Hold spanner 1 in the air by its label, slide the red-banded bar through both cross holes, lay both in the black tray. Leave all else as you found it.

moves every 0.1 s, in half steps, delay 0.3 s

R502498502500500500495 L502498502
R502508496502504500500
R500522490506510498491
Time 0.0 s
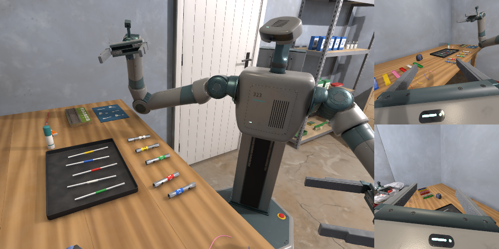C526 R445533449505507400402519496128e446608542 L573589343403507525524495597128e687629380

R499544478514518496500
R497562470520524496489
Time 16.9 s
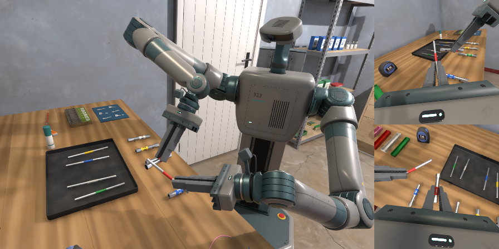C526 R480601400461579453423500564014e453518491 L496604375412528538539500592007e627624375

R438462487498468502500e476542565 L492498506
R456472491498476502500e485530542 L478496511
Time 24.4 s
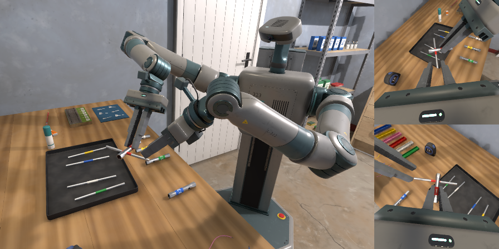C526 R460592397477579443407500537014e444532516 L479585382434570528539500592028e599577373

R393536551498456502500 L605490479
R393542553500456502500 L586492484
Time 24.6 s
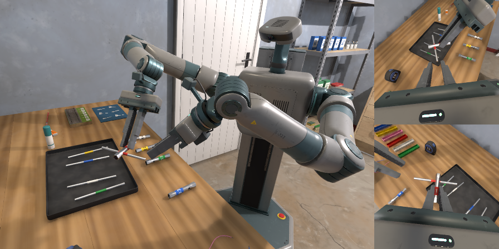C526 R452595401484579441404500526014e441540523 L487584380434570527539501592028e605578370

R397546552500458502500 L564494488e550502481
R417562542500466502500 L538496495e526500491
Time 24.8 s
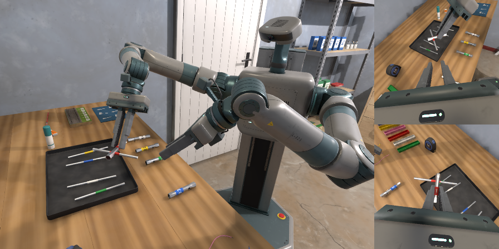C526 R445597404490579439401501517014e440549531 L494583379434570527539501592028e613580366

R439578531500476502500 Le512498496
R468586517
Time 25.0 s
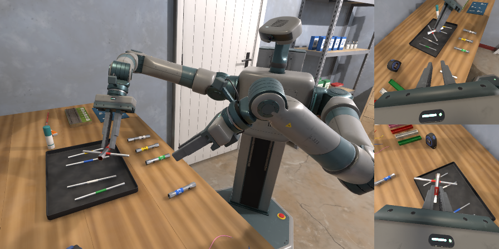C526 R436601409498579439400501504014e440556536 L501582377434570527539501592028e618581364

R486584510500494502500 L504498500
R498566504
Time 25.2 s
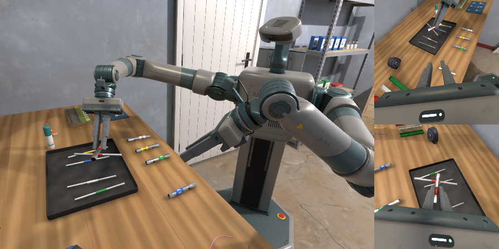C526 R427609413506579439400501492014e440560538 L504582377434570528539500592028e620581364

R502548502
R504524502
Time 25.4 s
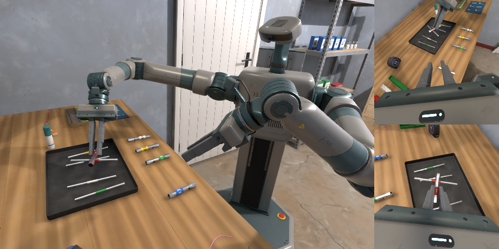C526 R425615414507579439401501490014e439562538 L504582377434570528539500592028e620581364

hold
hold
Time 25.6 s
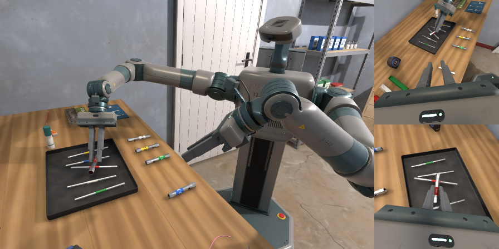C526 R425621414507579439401500489014e439563538 L504582376434570528539500592028e620581364

hold
hold
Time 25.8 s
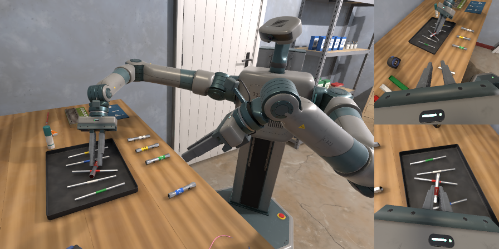C526 R425624414507579439401500489014e439563538 L504582376434570528539500592028e620581364

hold
hold
hold
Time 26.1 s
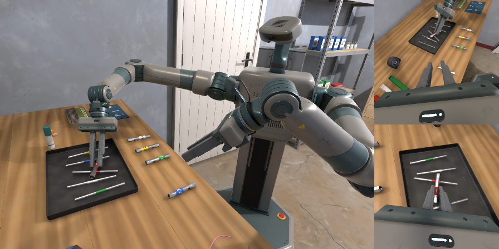C526 R425623414507579439401500489014e439563538 L504582376434570528539500592028e620581364

R502494502
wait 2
R504496500
hold
R504496500500500500518
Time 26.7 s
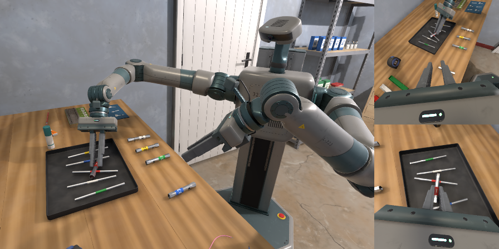C526 R425623414507579439401500489014e439563538 L504582376434570528539500592028e620581364

hold
hold
R502498502
